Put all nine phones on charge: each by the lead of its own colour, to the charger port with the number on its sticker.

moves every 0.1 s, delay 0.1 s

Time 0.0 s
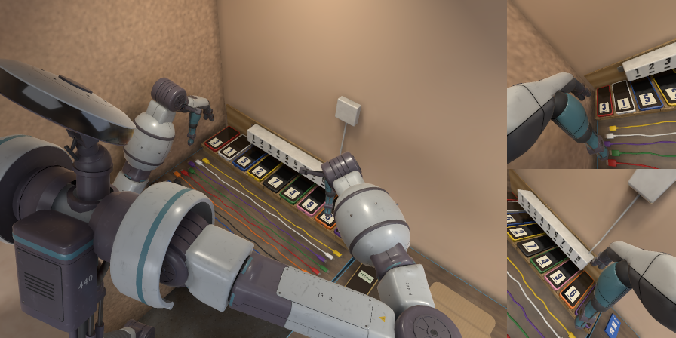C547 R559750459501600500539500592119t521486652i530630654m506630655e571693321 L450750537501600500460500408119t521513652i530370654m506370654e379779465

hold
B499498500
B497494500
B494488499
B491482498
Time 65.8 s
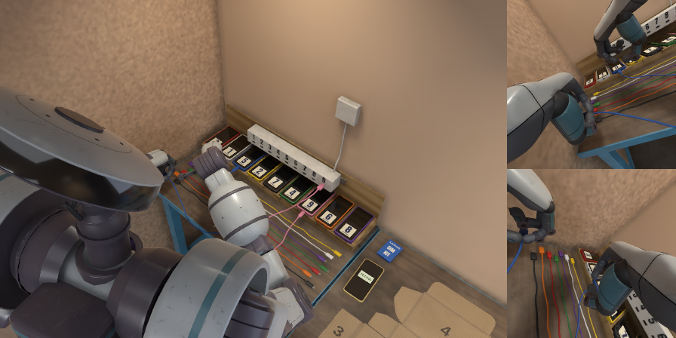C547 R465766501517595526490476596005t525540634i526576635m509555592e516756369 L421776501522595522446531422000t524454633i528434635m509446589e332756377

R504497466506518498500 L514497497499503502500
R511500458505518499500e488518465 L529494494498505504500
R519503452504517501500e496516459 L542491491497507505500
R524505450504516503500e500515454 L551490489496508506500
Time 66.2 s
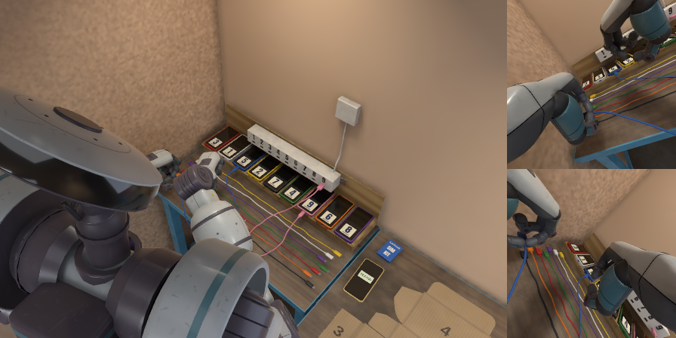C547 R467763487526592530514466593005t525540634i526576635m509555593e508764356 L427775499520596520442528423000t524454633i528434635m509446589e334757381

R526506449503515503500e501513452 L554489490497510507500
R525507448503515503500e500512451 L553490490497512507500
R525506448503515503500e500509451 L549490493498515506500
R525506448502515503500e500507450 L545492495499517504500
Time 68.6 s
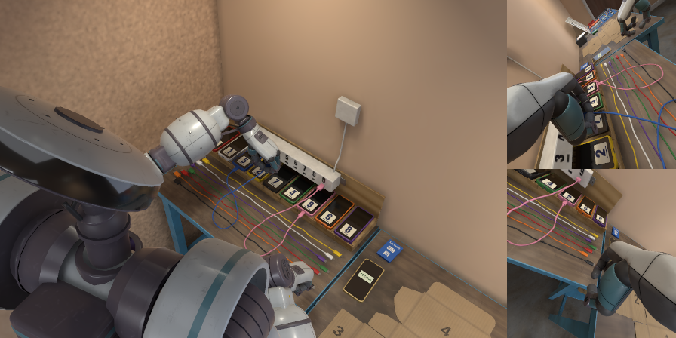C547 R523781392496599490579509560005t525540634i526576635m509555593e525760273 L510764497509599506419504559000t524454633i528434635m509446589e398731449

L518517516494503506500
L512509511
L504504506500499501500
hold
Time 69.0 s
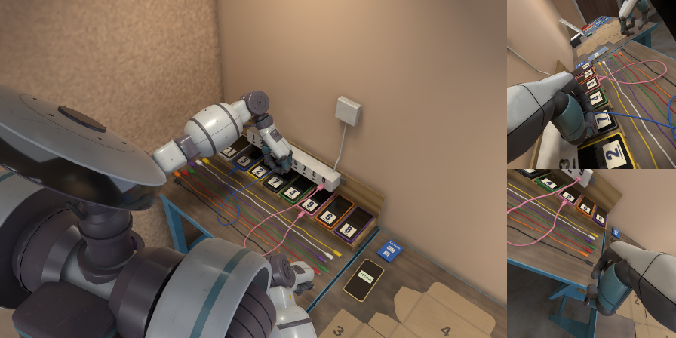C547 R524781392496599490579509560005t525540634i526576635m509555593e525760273 L519770503501600497423503564000t524454633i528434635m509446589e416722453

hold
hold
L501500500
hold
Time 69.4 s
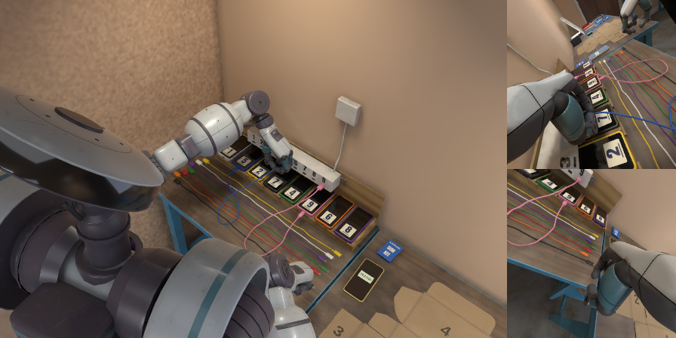C547 R523781392496599490579509560005t525540634i526576635m509555593e525760273 L519771503501600498423502563000t524454633i528434635m509446589e416721453

hold
hold
L502501500
L503501501
L504501502
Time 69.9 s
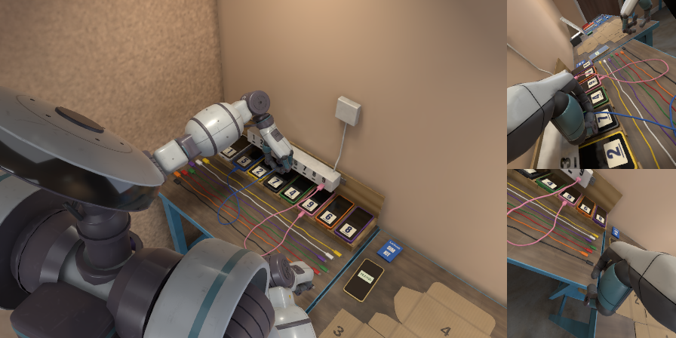C547 R523781392496599490579509560005t525540634i526576635m509555593e525760273 L519771503501600498422502563000t524454633i528434635m509446589e417721453

L503501503
L503501502
L502501501
L501500501
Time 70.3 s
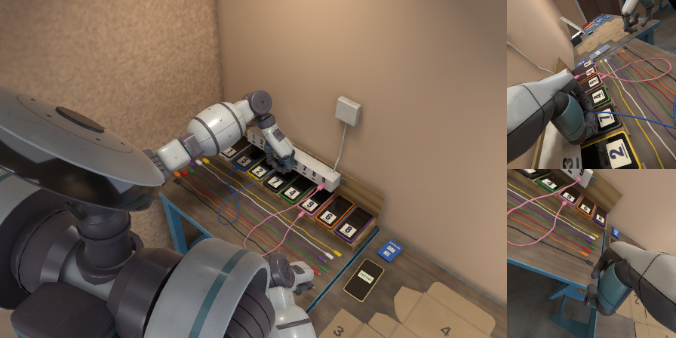C547 R524781392496599490579509560005t525540634i526576635m509555593e525760273 L520771504501600498423502563000t524454633i528434635m509446589e419720453

L500499501
L499497501t501497499m500500499
L499497501m500500498
L500499501m500500497
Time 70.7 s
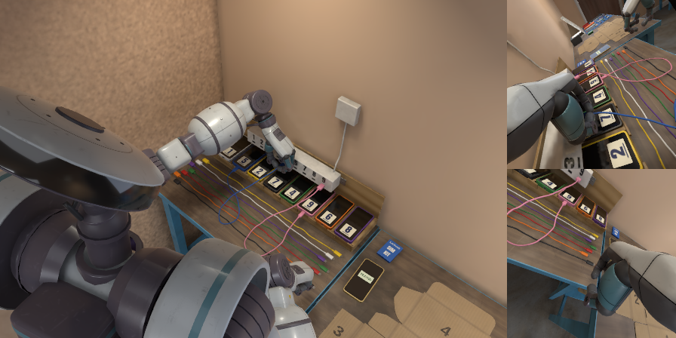C547 R524781392496599490579509560005t525540634i526576635m509555593e525760273 L521771505501600498423502563000t524454633i528434635m509446589e419720453

L501502500
L502503500
L502503500
L502500501
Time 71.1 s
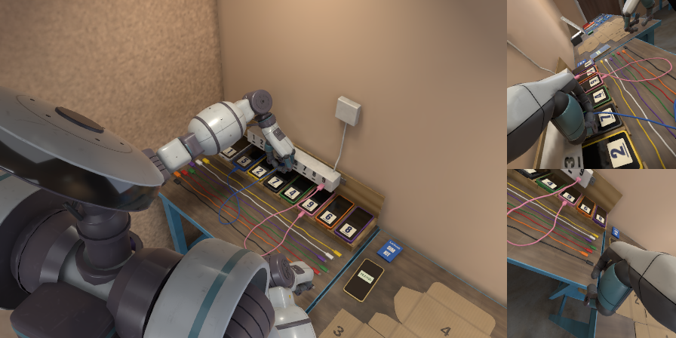C547 R523781392496599490579509560005t525540634i526576635m509555593e525760273 L521771505501600498423502563000t524453633i528434635m509446586e419720453

Lt500497499
L503498502500502500500
L504499503500504500500
L506499502501507499500m500500501
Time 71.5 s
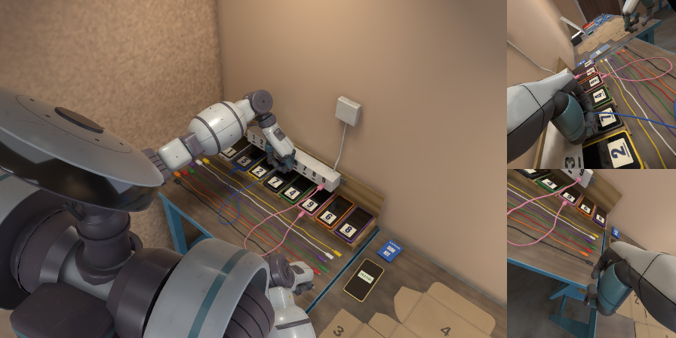C547 R523781392496599490579509560005t525540634i526576635m509555593e525760273 L521771505501600498423502564000t525454633i528435635m509446586e420719454

L507499502501508499500
hold
Lm500500501
Li501504498
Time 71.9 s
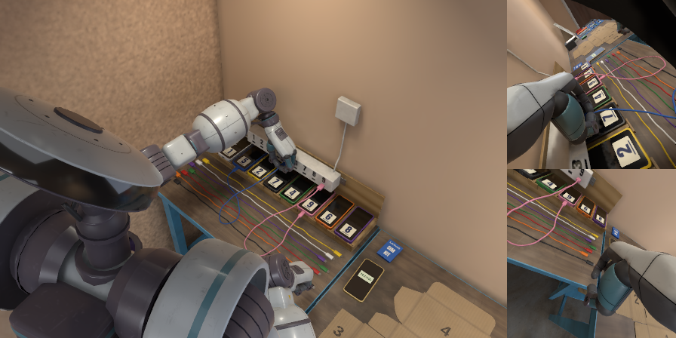C547 R523781392496599490579509560005t525540634i526576635m509555593e525760273 L522771505502600499429502570000t526454633i528435635m509446587e424716454

Lt499495498
hold
Lt499494497i501505497m500500499
Li501506497
L505500503500501500500t499493497
L506500505500502500500i501507496
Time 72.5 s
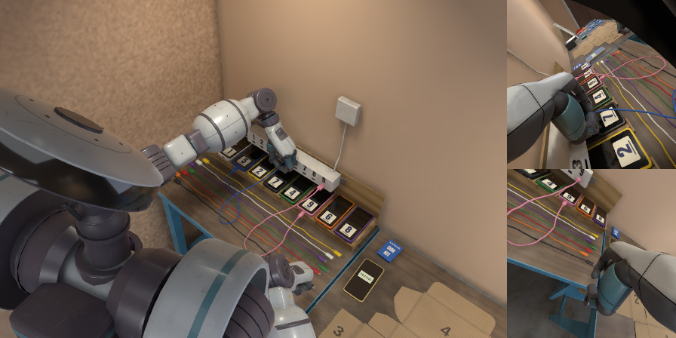C547 R523781392496599490579509560005t525540634i526576635m509555593e525760273 L522771505502600499429502570000t527454633i528435635m509446587e424716454

L508499506500502500500t498492497
L508499506500502500500t498491496i501508495m500500499
L507499505t498491496
Lt498491496i502509495
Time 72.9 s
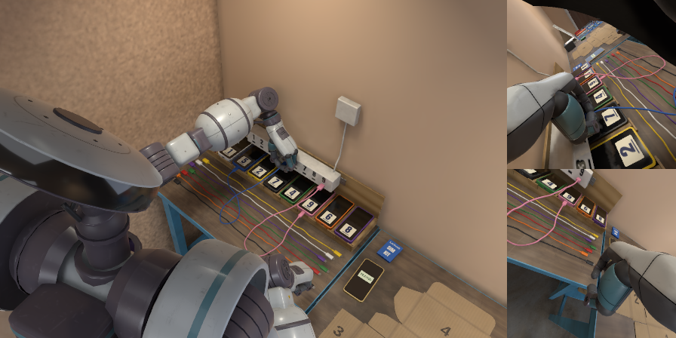C547 R523781392496599490579509560005t525540634i526576635m509555593e525760273 L524771506502600498431503572000t528453633i528435636m509446586e427714454

Lt498490495i502510494
hold
hold
L502500503t497489495i502511494m500500499
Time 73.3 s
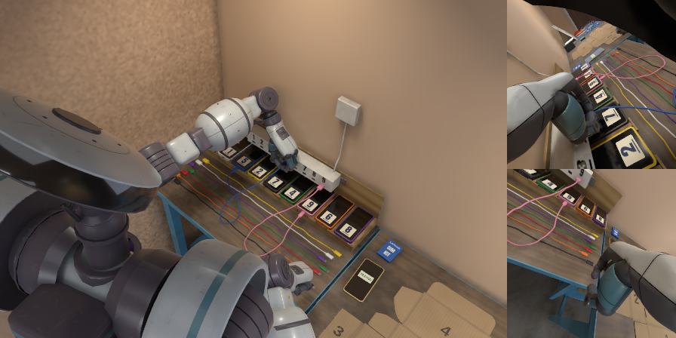C547 R523781392496599490579509560005t525540634i526576635m509555593e525760273 L524771506502600499431503572000t528453633i528435636m509446586e427714454

L499500500t497493496i501506495m500500501
L499500499t497501499i500496498m500501504
L499498499t497506500i499490499m500502505
L498487497500500500500t497507501i499489501m500501504
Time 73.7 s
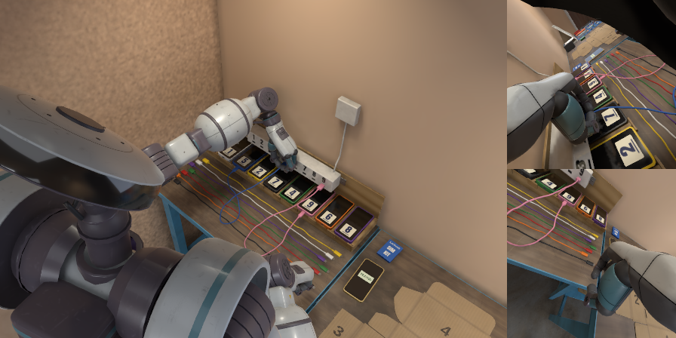C547 R524781392496599490579509560005t525540634i526576635m509555593e525760273 L523771506502600499431503572000t527454632i528433634m509446588e425715454

L494478494501498499500t497507501m500500503
L485481489503493495500t499503500i500498500m500498503
L476492485505488491500
L471499482506486489500t500499500
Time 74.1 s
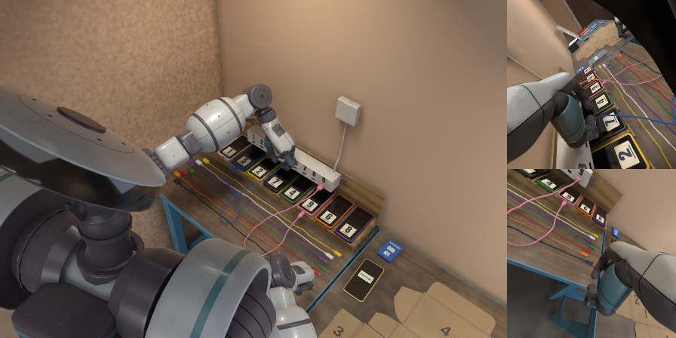C547 R524781392496599490579509560005t525540634i526576635m509555593e525760273 L520764502507600503426503568005t524461633i527423635m509446593e417720454

L472498481506486488500
L474500481506486488500
L475502481505486488500
L474502481505485488500
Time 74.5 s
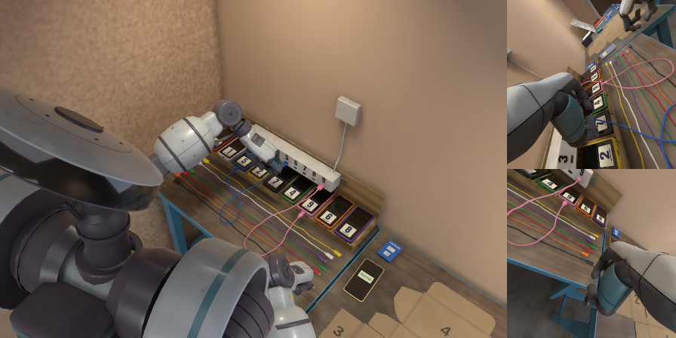C547 R523781392496599490579509560005t525540634i526576635m509555593e525760273 L509763495521597515415511551004t524460633i527424635m509446593e391737444

L473502482506485488500
L472502482506485488500
L471502483505485488500
L469502484504485489500
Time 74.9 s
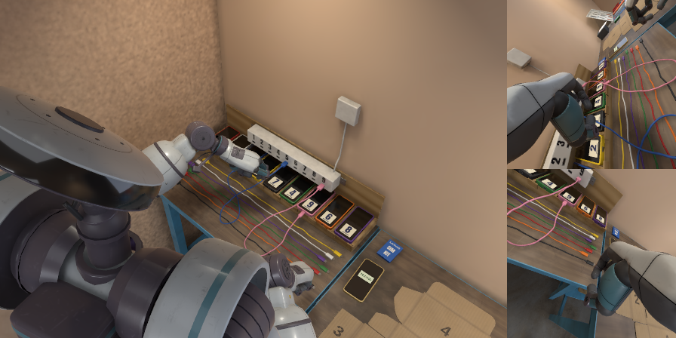C547 R523781392496599490579509560005t525540634i526576635m509555593e525760273 L498763488533590528408523533004t524460633i527424635m509446593e371749427

L466503486503484490500
L462504489500483490500
L459504492498483490500e468514445
L456504495497483491500e472511447
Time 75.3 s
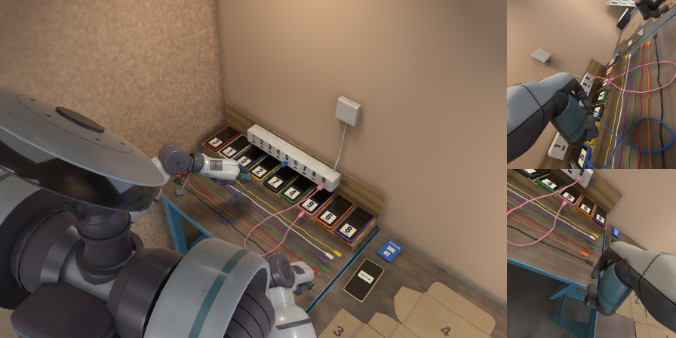C547 R524781392496599490579509560005t525540634i526576635m509555593e525760273 L483764483538584538408536511004t524460633i527424635m509446593e354757407

L455505497495484492500e475507450
L453506499493484492500e478505452
L453505500493483492500e482504452
L453507500493483492500e485504452
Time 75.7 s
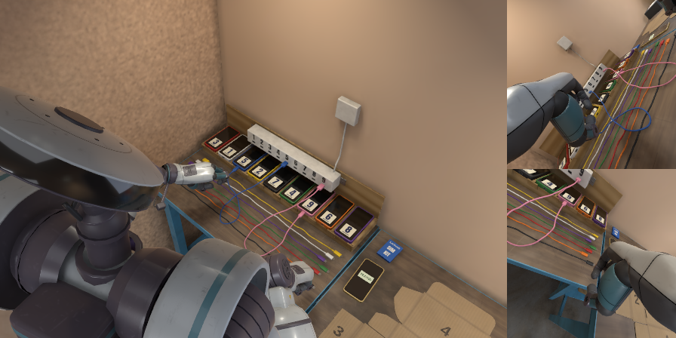C547 R524781392496599490579509560005t525540634i526576635m509555593e525760273 L463765483539583540413548486004t524460633i527424635m509446593e343760386

L453504501493484493500e490503454
L453505501492484494500
L454506502492483495500
L457510504490483498500
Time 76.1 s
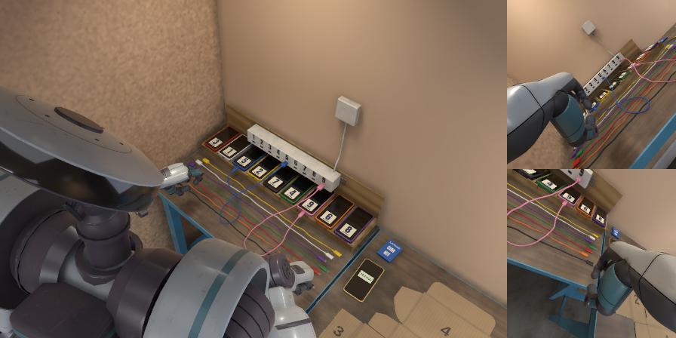C547 R524781392496599490579509560005t525540634i526576635m509555593e525760273 L443767483538583540425553461004t524460633i527424635m509446593e338761367

L462509507489485502500e514507480
L468509510488487506500
L473512512486488509500
L478513514486489510500
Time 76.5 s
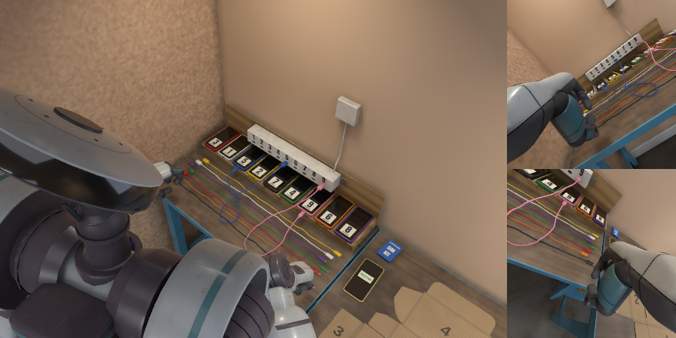C547 R524781392496599490579509560005t525540634i526576635m509555593e525760273 L427771485528590532434542438004t524460633i527424635m509446593e341763358

L482511514486491512500
L484511514486492513500
L485511515486492513500
L486512514486493512500
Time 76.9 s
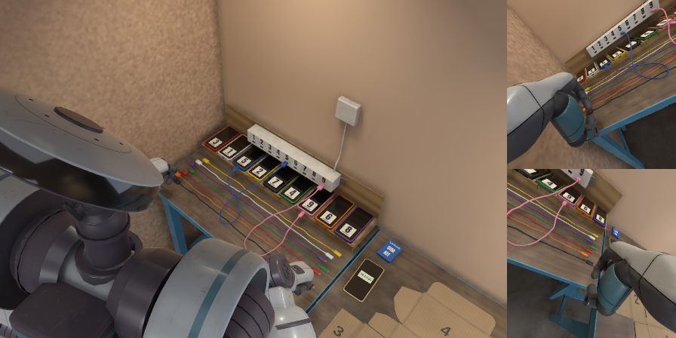C547 R523781392496599490579509560005t525540634i526576635m509555593e525760273 L419777490509598515438517423004t524460633i527424635m509445593e345764368

L486511514486493512500e509498536
L488509512488494510500
L492507509491496508500
L495503505496498505500
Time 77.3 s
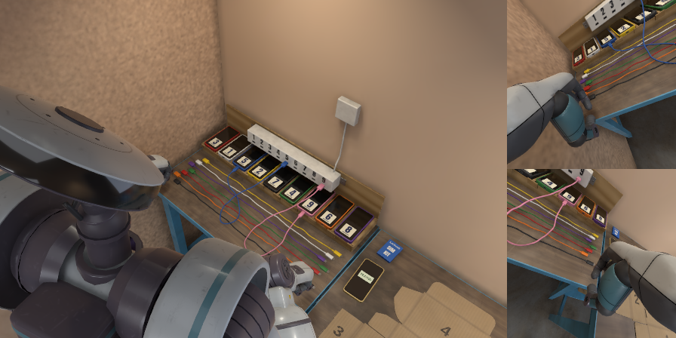C547 R524781392496599490579509560005t525540634i526576635m509555593e525760273 L413782495494600496445493417004t524460633i527424635m509445593e349763382

hold
hold
L500499499500500500500
L500500500
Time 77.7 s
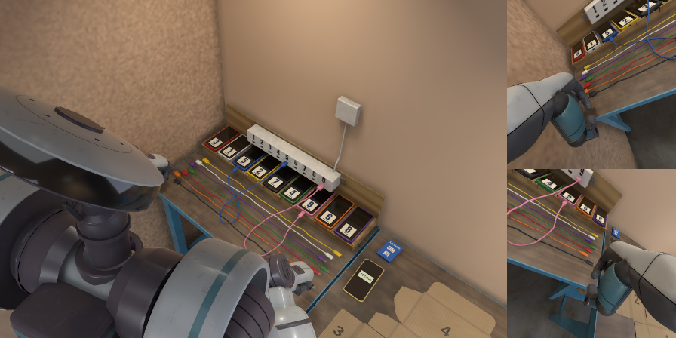C547 R523781392496599490579509560005t525540634i526576635m509555593e525760273 L412782496491599494446490417004t524460633i527424635m509445593e349762386

hold
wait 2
R500500506t499496499i499504500 L505500502t500504500i499496500
R499500514t499493500i499507500 L511501504t500508500i498493500
R499501522t500490501i499509500 L517501507t500510501i498490500
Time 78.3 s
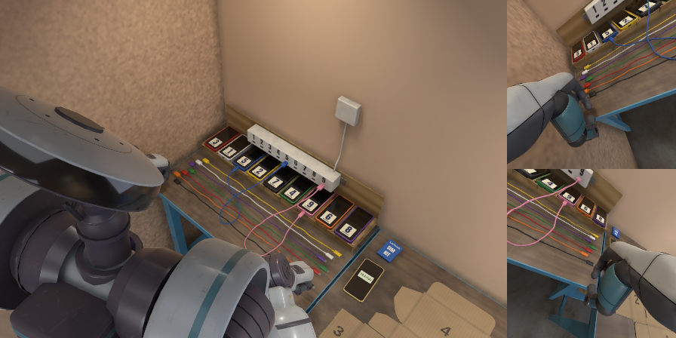C547 R523781393496599490579509560006t525539633i526577635m509555593e525760274 L413782496491599494446490417005t524460633i527423635m509445593e349762386

R499501527t500489501i499510500 L521502508t500511501i498489500
R499501529t500489502i499510502 L523502509t500511502i498489502
R498502529t498489507i497511508 L522504509t497511508i497490508
R498506524t497489513i497507511 L516508506t497511513i498493511
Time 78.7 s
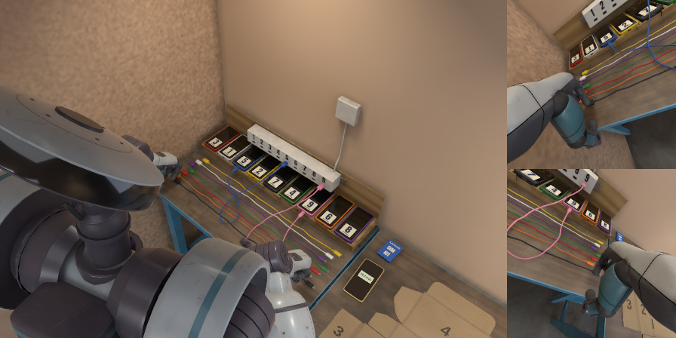C547 R523782403496599490579509560026t524526634i525590636m509555593e523765286 L421783499491599494446490417026t524474634i525409636m509445593e355763391

R499511517t498491514i498507514 L509513503t498509515i498491515
R500514508t499494510e501500502 L503514501t500506510
R500513502t500497505i499505505 L501511500
R500510499t500499502 L500508499
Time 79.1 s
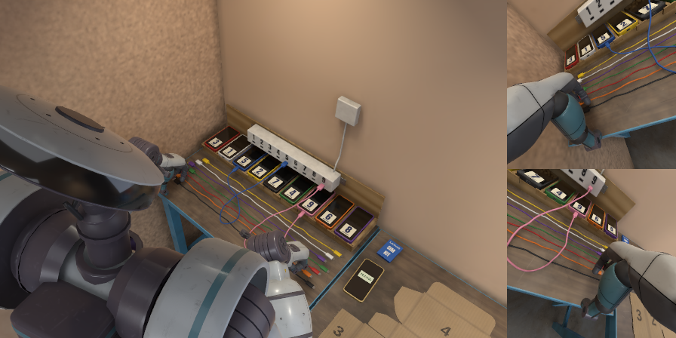C547 R523786411496599490580509560044t521514650i522601652m509555593e522766292 L426787501491599494446490417045t521486651i522397653m509445593e359764392

R498508498 L499506499
R493504494t500499500 L491503496t500501500
R486502488 L483502491
R482502485i501498501 L480502489
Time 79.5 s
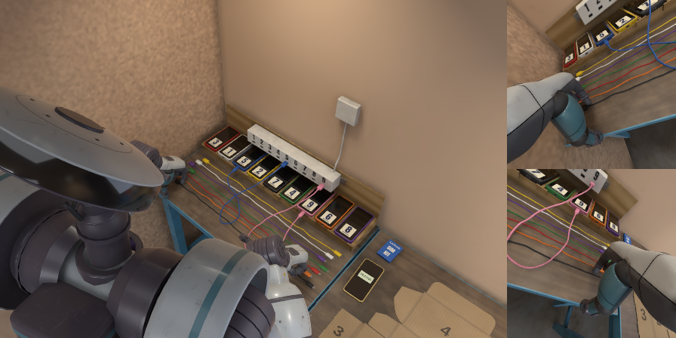C547 R522789410496599490579509560047t521513652i521605653m509555593e522766290 L425790500491599494446490417045t522487652i522396654m509445593e358764390

R483502486i501497501 L481502489
R489502492 L488501494
R496502497i501496500
Ri501495500 L500501501i499502500
